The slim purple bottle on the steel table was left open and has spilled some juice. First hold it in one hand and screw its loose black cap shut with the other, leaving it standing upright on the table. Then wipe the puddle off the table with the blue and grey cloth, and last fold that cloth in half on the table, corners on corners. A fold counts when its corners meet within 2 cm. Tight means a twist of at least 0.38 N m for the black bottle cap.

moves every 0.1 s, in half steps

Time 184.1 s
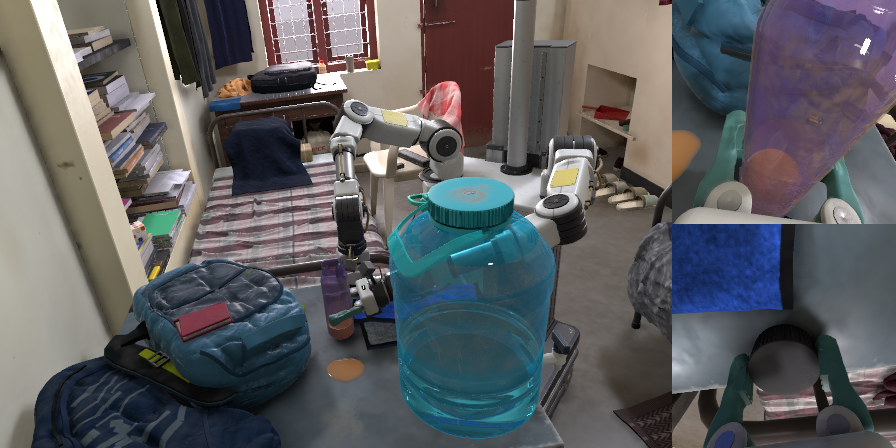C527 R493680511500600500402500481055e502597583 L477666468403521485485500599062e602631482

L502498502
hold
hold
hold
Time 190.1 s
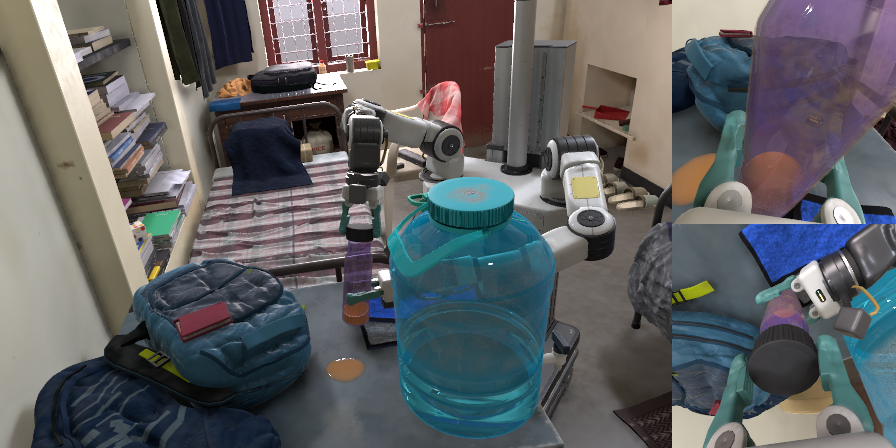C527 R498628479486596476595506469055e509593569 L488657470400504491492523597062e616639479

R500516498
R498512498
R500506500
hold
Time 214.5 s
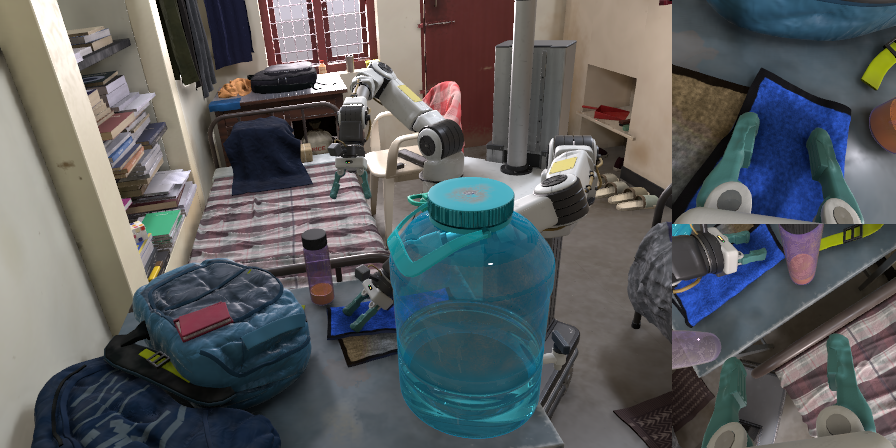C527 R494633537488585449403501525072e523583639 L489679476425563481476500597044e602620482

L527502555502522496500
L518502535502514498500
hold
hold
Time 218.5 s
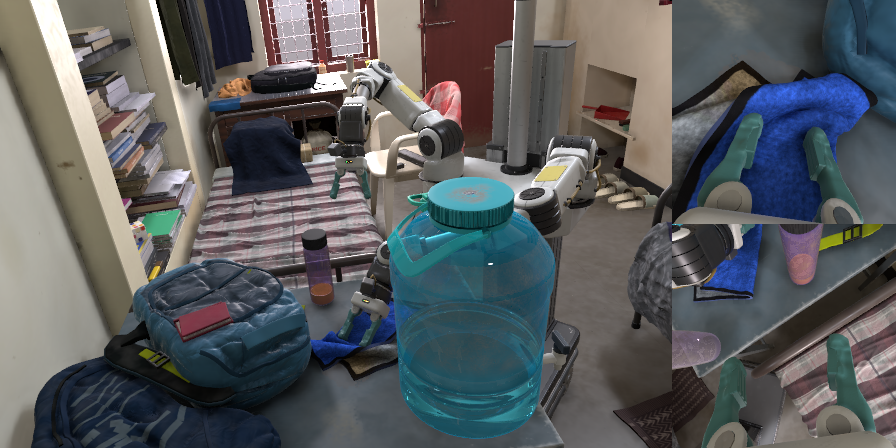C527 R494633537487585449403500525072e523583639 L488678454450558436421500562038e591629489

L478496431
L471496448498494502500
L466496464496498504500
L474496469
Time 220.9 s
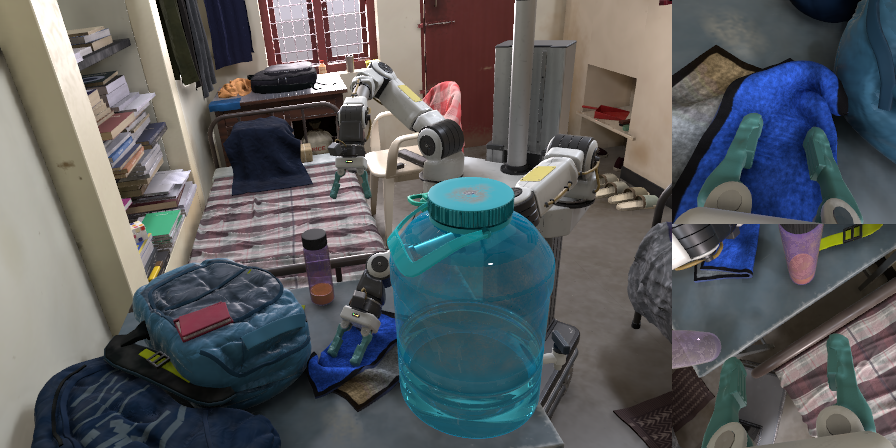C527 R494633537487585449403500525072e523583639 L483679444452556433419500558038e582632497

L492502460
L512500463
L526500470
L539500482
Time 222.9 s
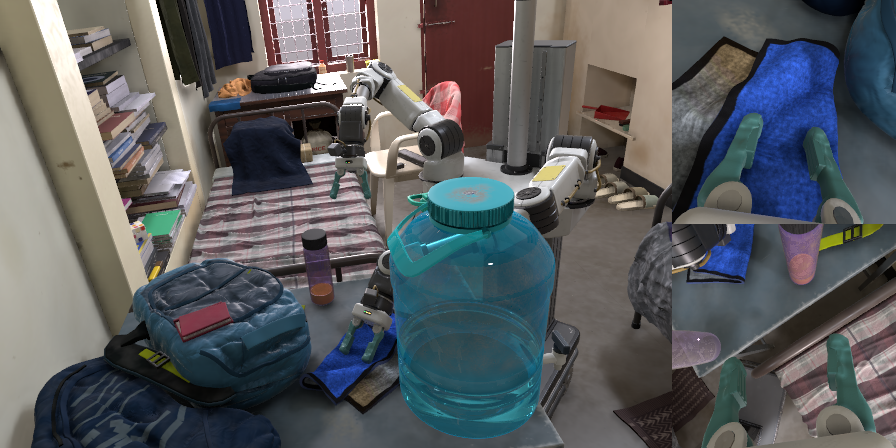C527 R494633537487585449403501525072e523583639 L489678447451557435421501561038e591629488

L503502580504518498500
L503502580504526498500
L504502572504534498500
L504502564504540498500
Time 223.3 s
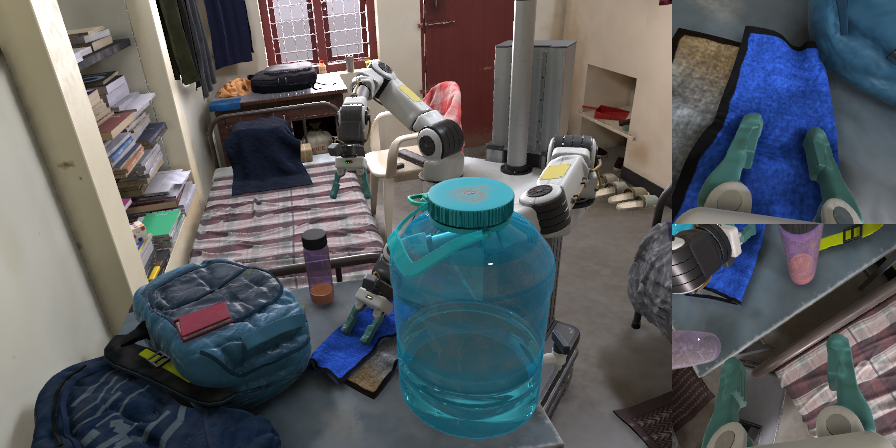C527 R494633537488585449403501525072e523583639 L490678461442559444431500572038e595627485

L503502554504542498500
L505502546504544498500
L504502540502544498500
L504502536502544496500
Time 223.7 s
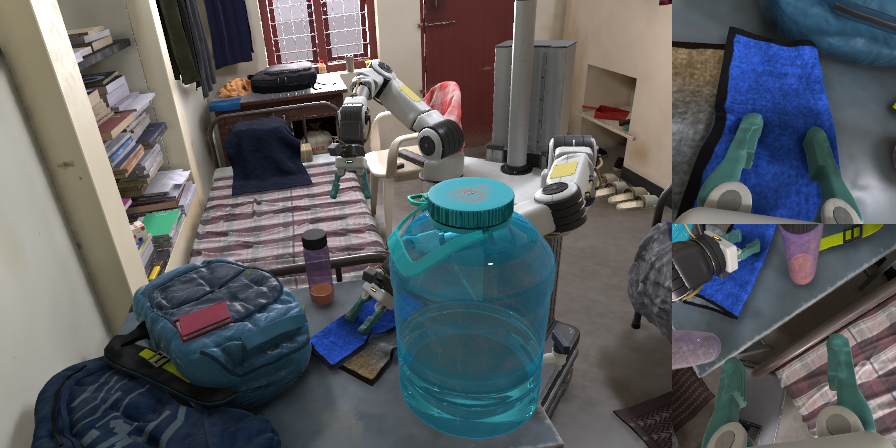C527 R494633537488585449403501525072e523583639 L490679470430560462453500588038e602624482

L502502536502544496500
L504502534504544496500
L508502536504544498500
L516502533502544496500
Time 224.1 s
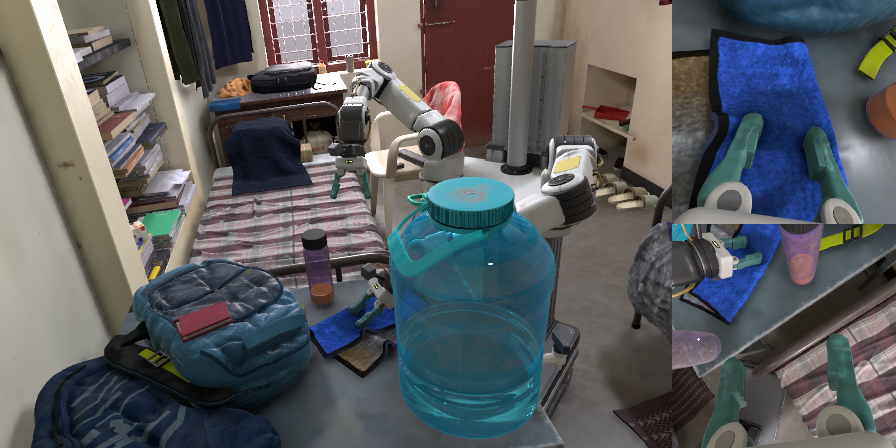C527 R494633537487585449403500525072e523583639 L491679476424563484479500598038e604619480

L528502532502544496500
L542500532500542496500
L558500529500538498500
L566500526500532498500
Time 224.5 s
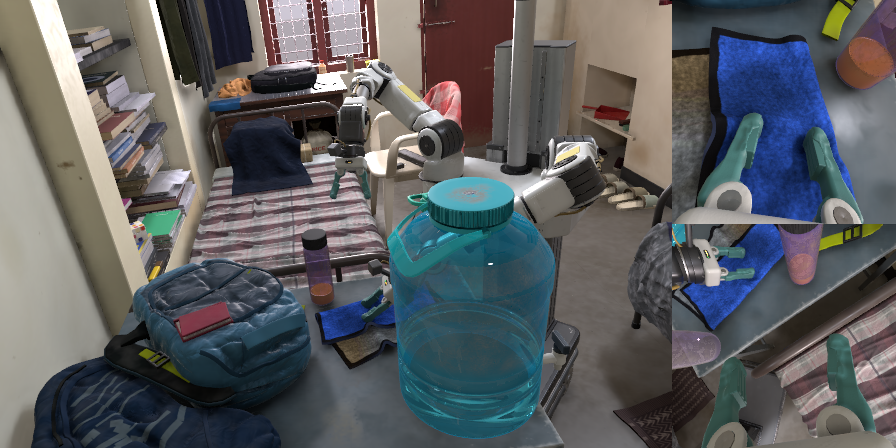C527 R494633537488585449403501525072e523583639 L498679482423564504506500600038e608611480

L561498520502524500500
L547498515502516500500
L527498508
L510498505500504498500
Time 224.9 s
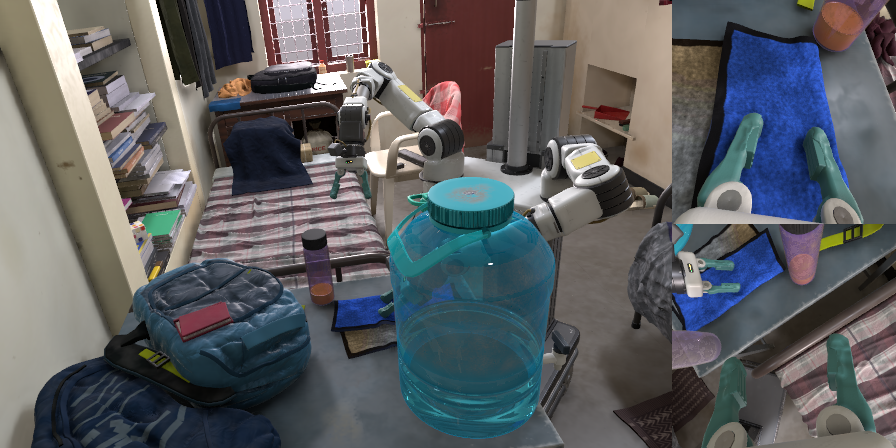C527 R494633537488585449403501525072e523583639 L507678485425564513517500599038e619615476

hold
L500500502500502500500
hold
hold
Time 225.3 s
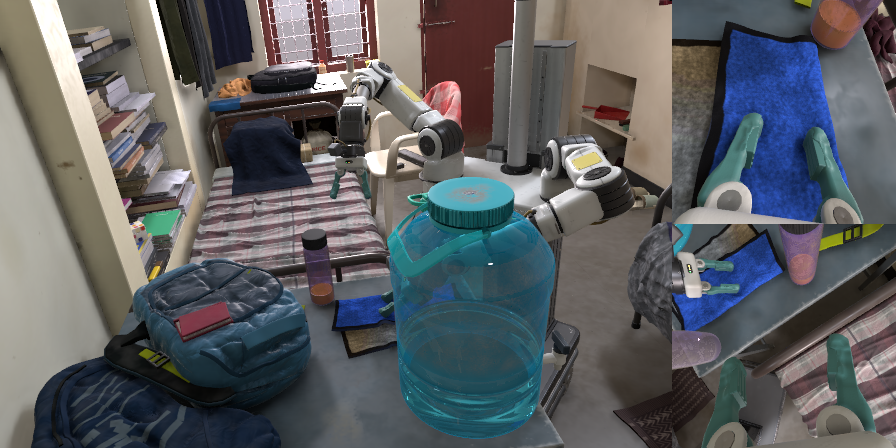C527 R494633537487585449403500525072e523583639 L507678485425565514518500598038e619616476

hold
L500478500
L494458498500498500490
L469456486500494496490
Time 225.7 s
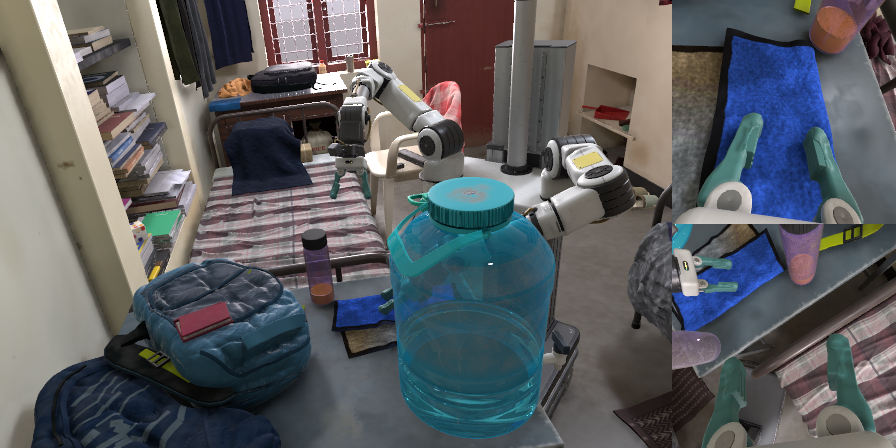C527 R494633537487585449403500525072e523583639 L507675484425565514518499598038e620614476

L440470473500492492492
L416488461499488490500
L405498455497486490500
L405502457497484490500
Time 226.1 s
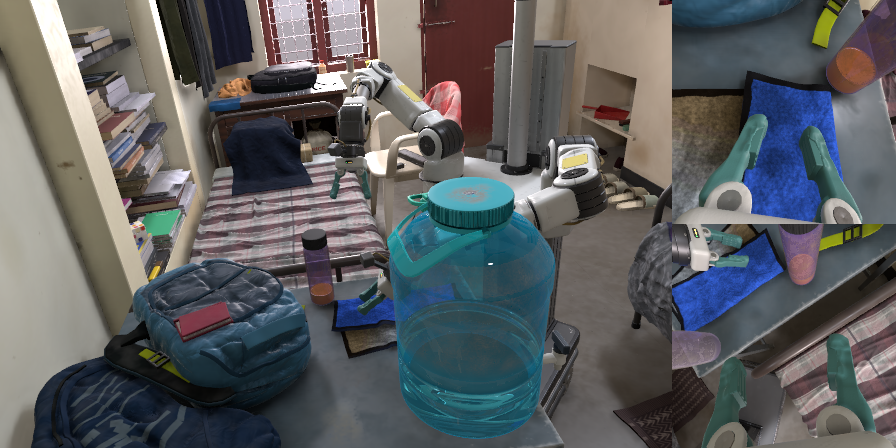C527 R494633537487585449403500525072e523583639 L493672478428569509512499599030e606617480

L413500459498484492500
L432500468498488494500
L448500475496490496500
L471500486
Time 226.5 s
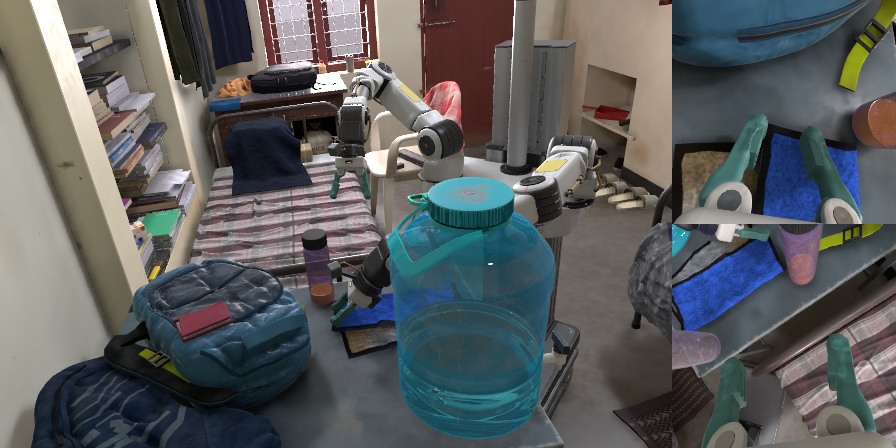C527 R494633537487585449403500525072e523583639 L479673472432573504504499600030e590622489

L490500495498496500500
hold
hold
hold
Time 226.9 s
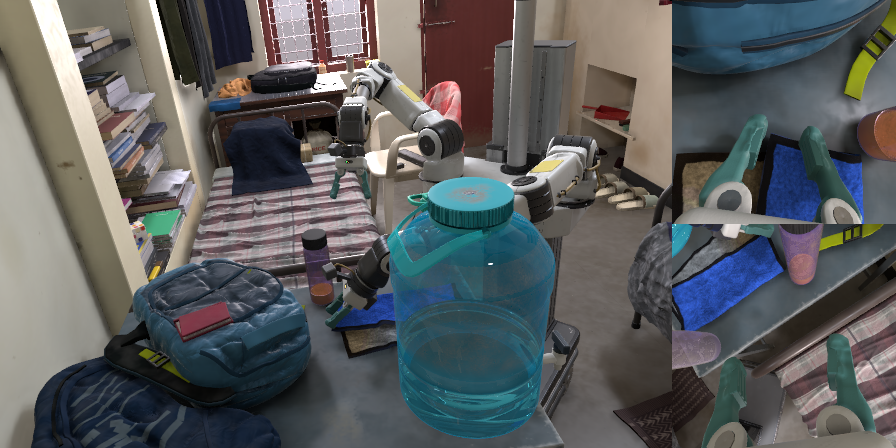C527 R494633537487585449403500525072e523583639 L477673471432573502502500600030e588623490

hold
L504512500502500500500
L506526500
L506534500
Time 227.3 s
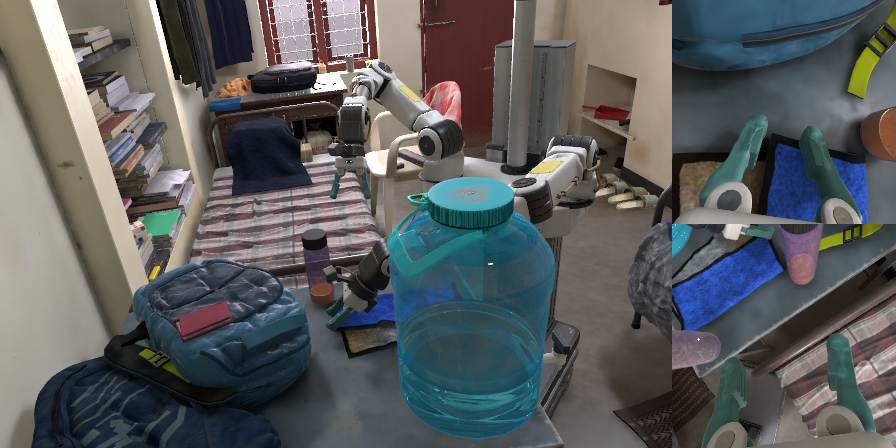C527 R494633537487585449403501525072e523583639 L478675471432573502502499600030e588624491

L506528502
L504516502
hold
hold
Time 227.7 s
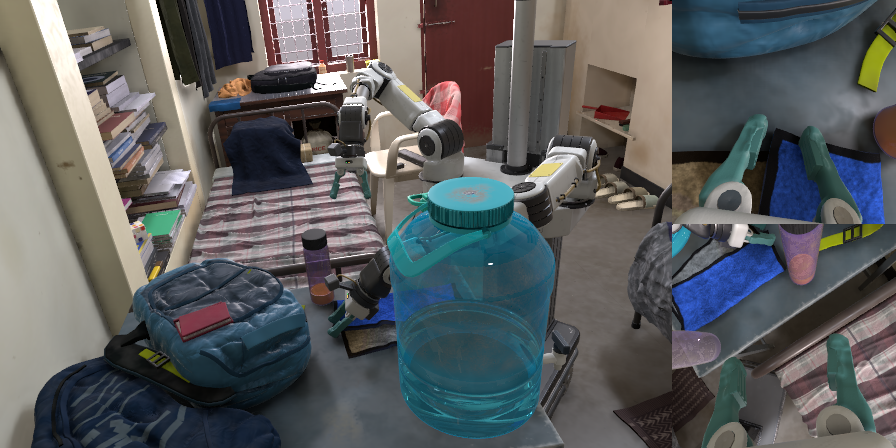C527 R494633537487585449403500525072e523583639 L478679471432573502502499600030e588626491

hold
L502500502500500500495
L502500502500500500489
L502500504
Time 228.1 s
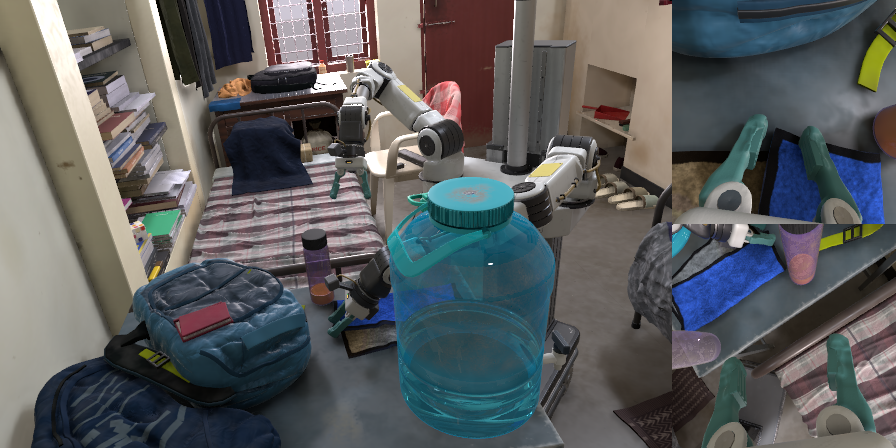C527 R494633537487585449403500525072e523583639 L478679471432573503502499600030e588626491

L502500506500500500484
L502500506
L502500506500500500493
L502498508
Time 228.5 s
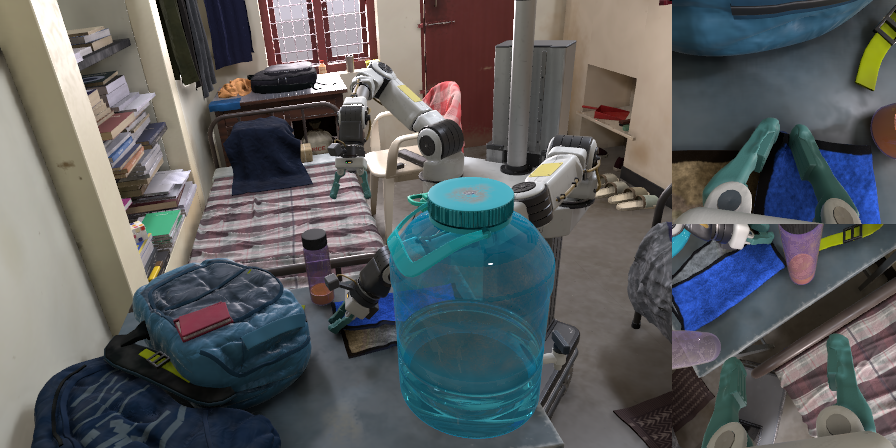C527 R494633537487585449403501525072e523583639 L478680472432573503502499600005e588626491

L502498508500500500495
L502498508
L502498506
L502498506
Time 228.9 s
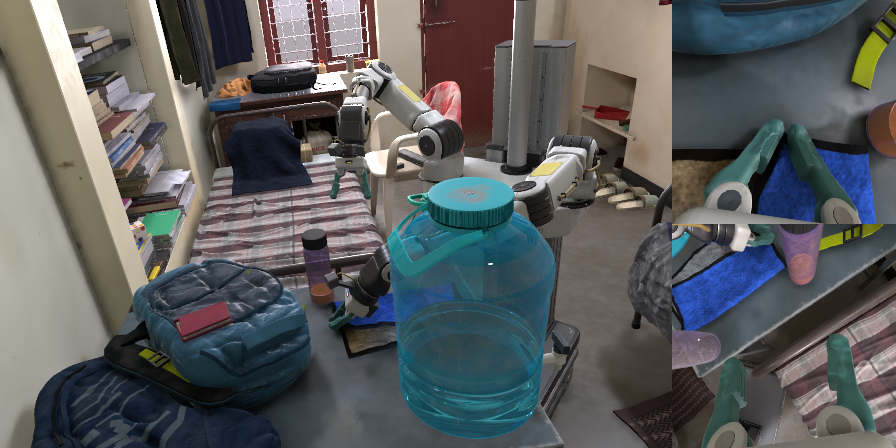C527 R494633537487585449403501525072e523583639 L478680473432573503502498600002e588626490

L502498506
hold
hold
hold
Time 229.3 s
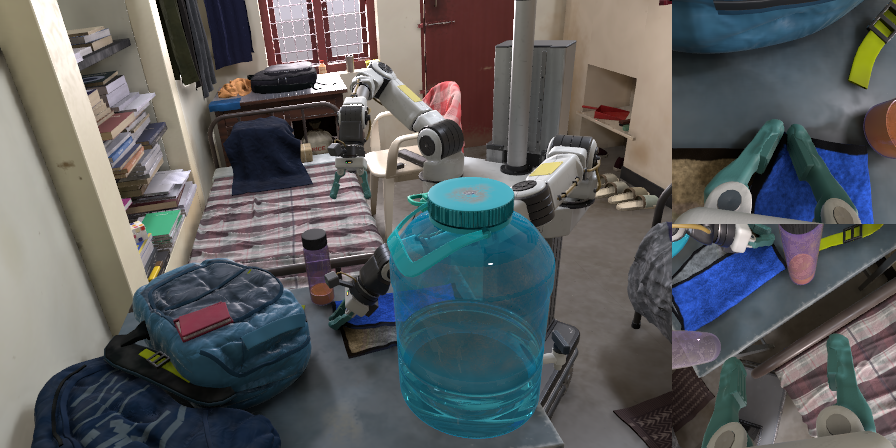C527 R494633537487585449403500525072e523583639 L478680474432573503502498600002e588625490

L508478506
L513456511
L519438515498498500500
L521432517498496500500
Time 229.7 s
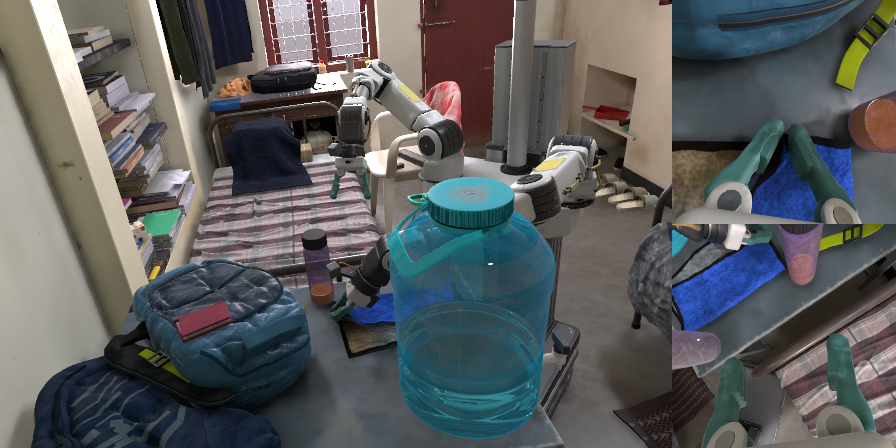C527 R494633537488585449403501525072e523583639 L480673476432573502502499600002e591620488

L521428515498494500500
L521426509500492500500
L520424501500488500500
L520428493500486500500
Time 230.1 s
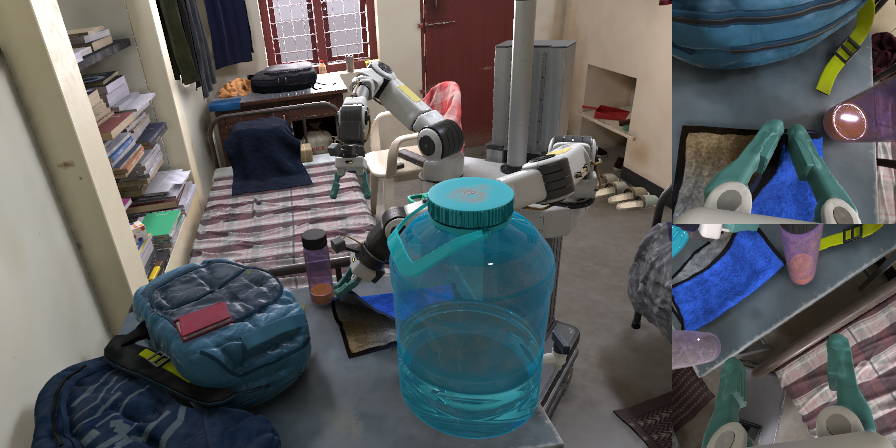C527 R494633537488585449403501525072e523583639 L483660477432573498496500600002e596609486

L516446473500480500500
L509468455500474500500
L505498440500470500500
L500518436500470500500
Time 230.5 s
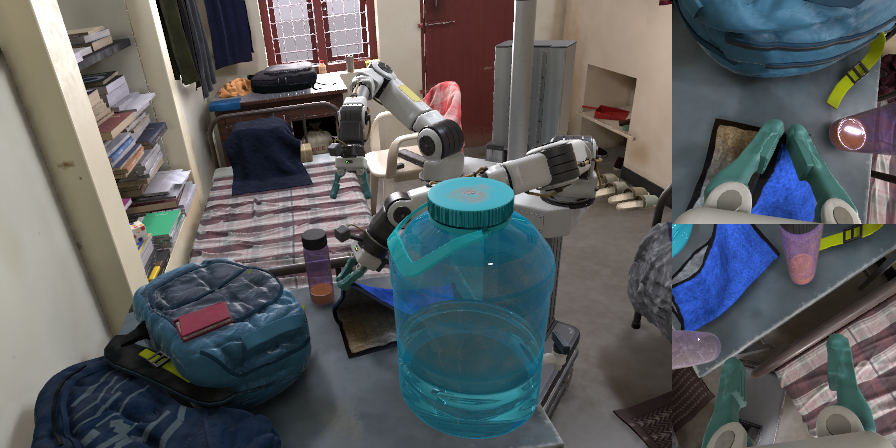C527 R494633537487585449403500525072e523583639 L485653470433574487481500598002e597603487

L499534440500472502500
L499540446498478502500
L499546454498484500500
L502550460498490500500
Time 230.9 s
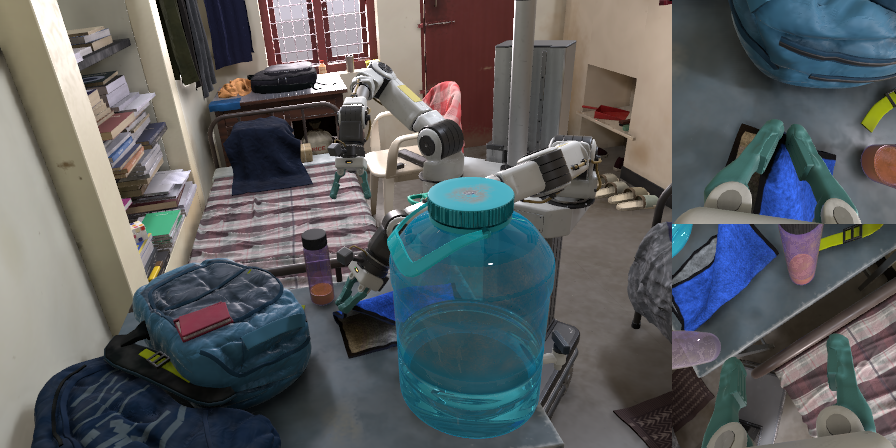C527 R494633537487585449403500525072e523583639 L485661459436573478467500594002e593608488

L502552468500492500500
L502550472500494500500
L503546480500496500500
L503540488
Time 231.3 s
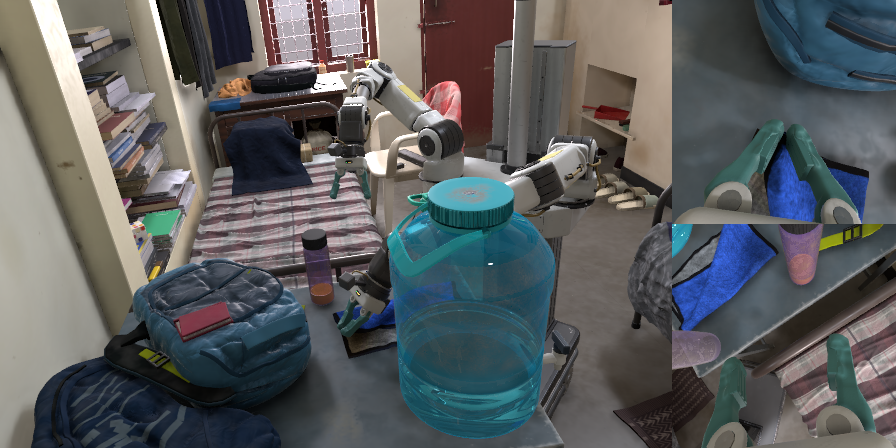C527 R494633537487585449403500525072e523583639 L484671454437574475463500593002e591615489

L504534494
L504530496
L504520498
hold
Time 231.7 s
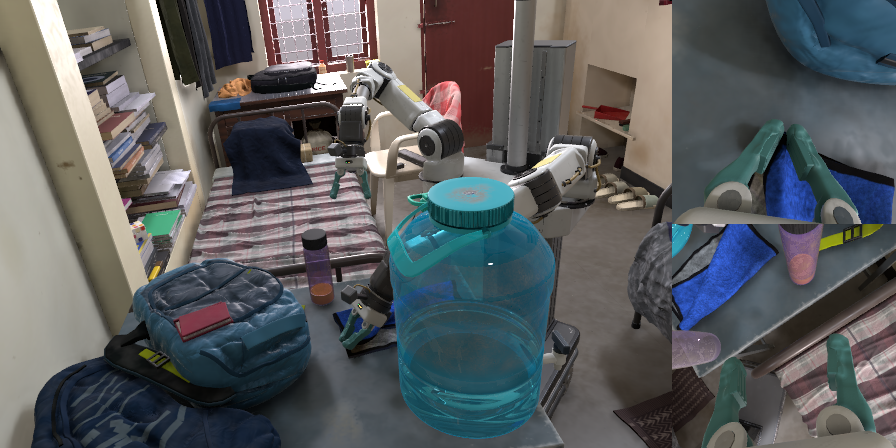C527 R494633537487585449403500525072e523583639 L485677453437573475463500593002e590618489

hold
hold
hold
hold
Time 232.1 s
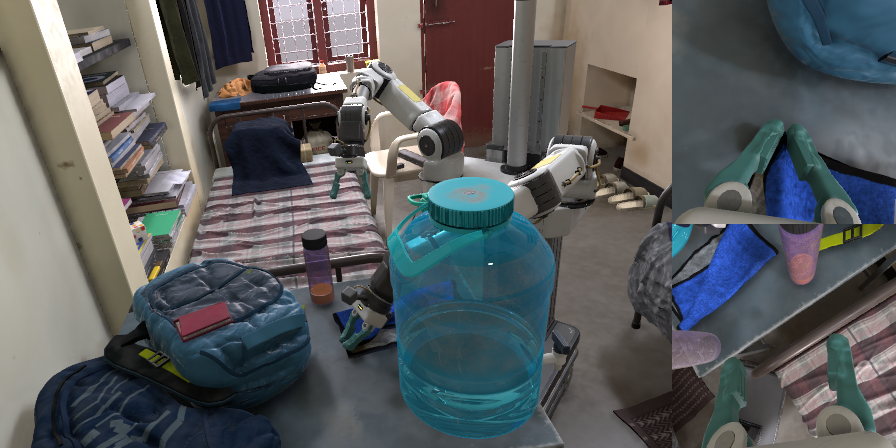C527 R494633537487585449403500525072e523583639 L485677453437573475463500593002e590618489

L502496500
hold
hold
hold
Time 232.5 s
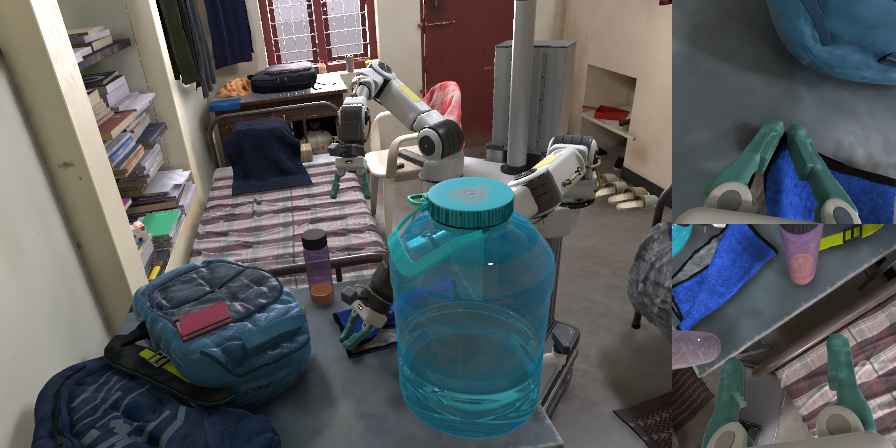C527 R494633537487585449403500525072e523583639 L485677453437573475463500593002e590618489

R507518484496492504460 L504500502
R510538465490484509460 L506502502500498500500
R515564443487472513460 L506504502
R518578431483466515500 L506504500498498500500
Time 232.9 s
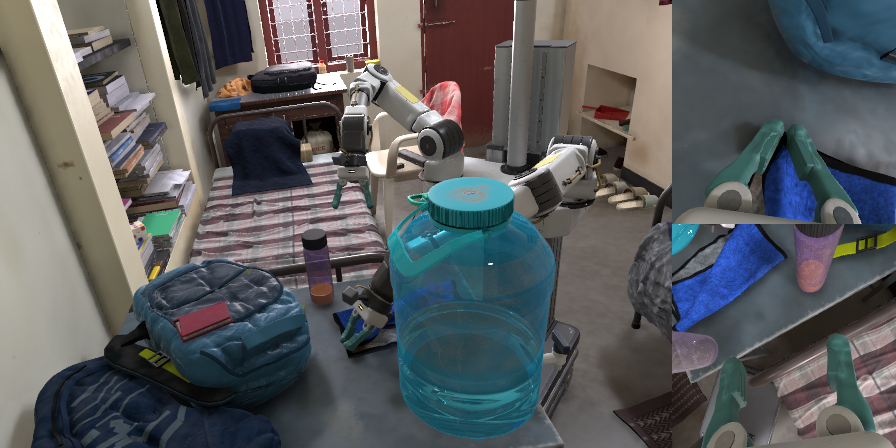C527 R495640531489582444401497516070e519585636 L485677453437573474462500593002e590618489

R521586421481462517460 L504504500
R525586416479460519460 L506504502
R527578412481460519470 L506506502
R529570408481460519500 L506506502500498502500
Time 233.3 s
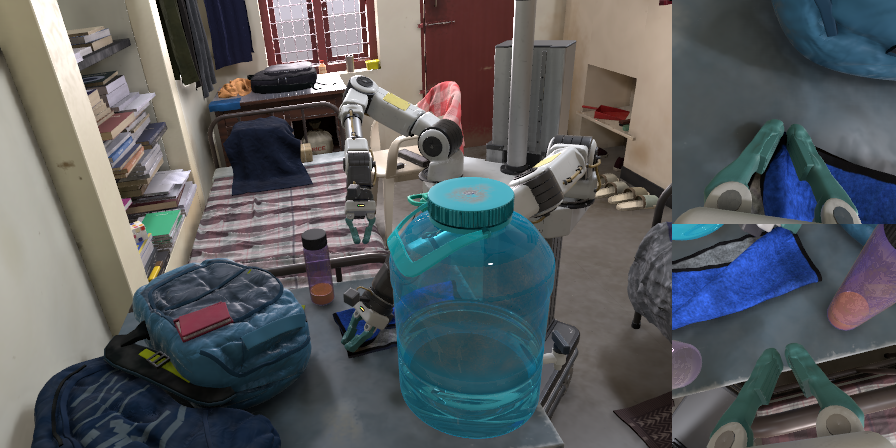C527 R499655518495575434401488494004e508590624 L486678453437573474462501592002e591618489

R532558404481460517500
R534548402481460515500
R538538400481460515500
R542532401481460515500
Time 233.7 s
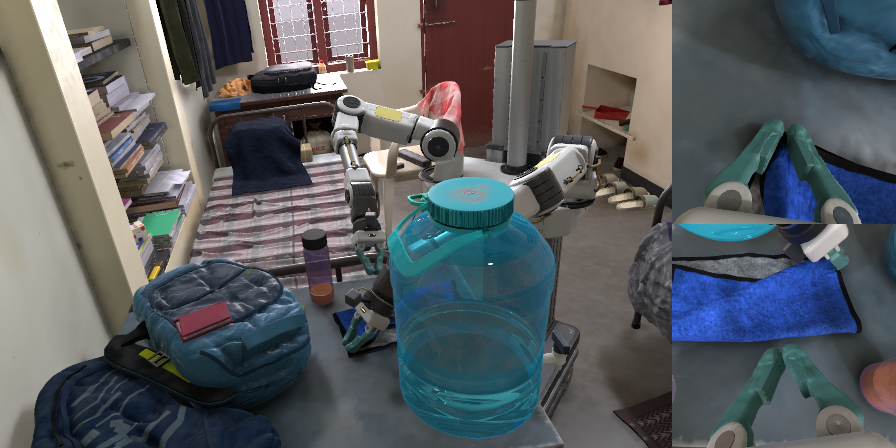C527 R505667497508566425409474468000e498601608 L486679453437573473461500592002e591617488

R551526413481454517500
R556520431481450519500
R559514446479442523500
R564510456479436525500
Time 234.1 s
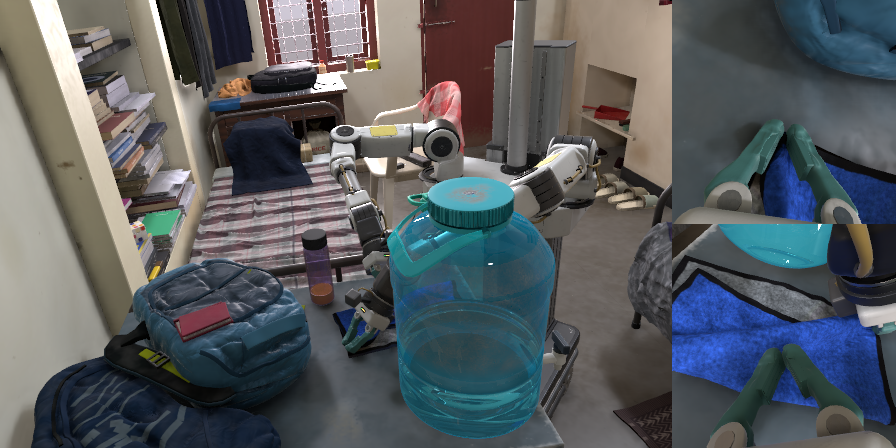C527 R515671482526558423427459445000e495620598 L486679453437573473461500592002e591617488

R568508462479434525500
R572506468481434525500
R568506472481440525500
R561506476483444523500
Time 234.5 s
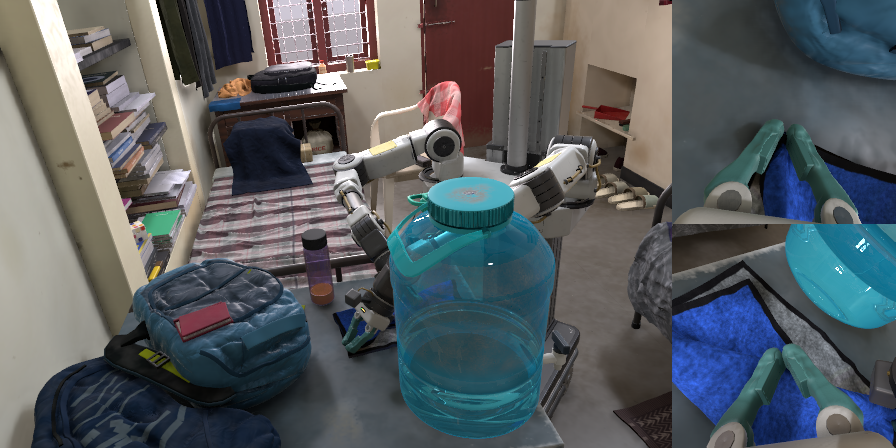C527 R528673476548555432463442427000e497637589 L486679453437573473461500592002e591617488

R549504481487456517500
R537502486491468513500
R522500493494482508500
hold
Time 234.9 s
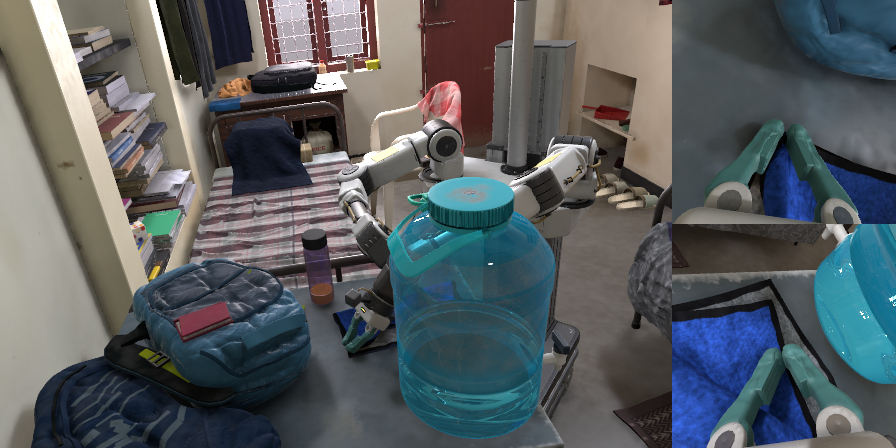C527 R535674473558556440487434426000e499641582 L486679453437573473461500592002e591617488

hold
R500498500
R500498500
R506500498
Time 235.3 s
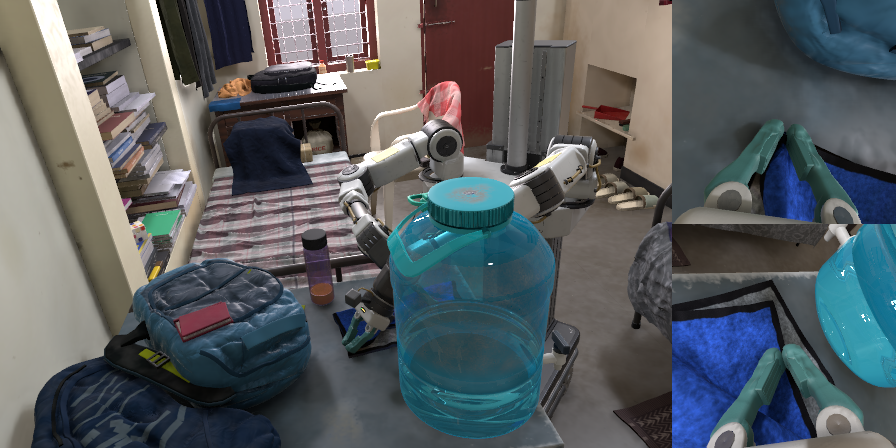C527 R535674473558556441487434426000e499641582 L486679453437573473461500592002e591617488

R514504493
R521508491
R521512491502502498500 L502502502
R518514493
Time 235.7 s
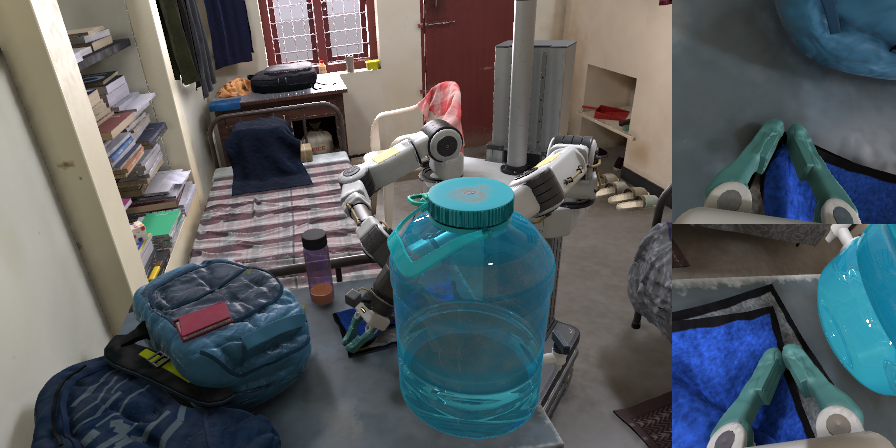C527 R538675471558556441487435426000e500641580 L486679453437573473461500592002e591617488

R508514496
R504510500 L502502502
hold
R502502502
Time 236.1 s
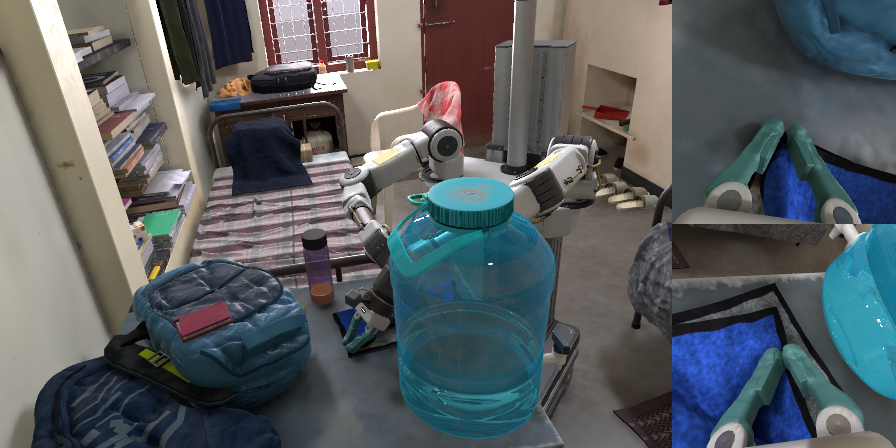C527 R539678471558556441486435425000e501642579 L486679453437572473461500592002e591618488

R500500500
hold
hold
R502500500 L502504502
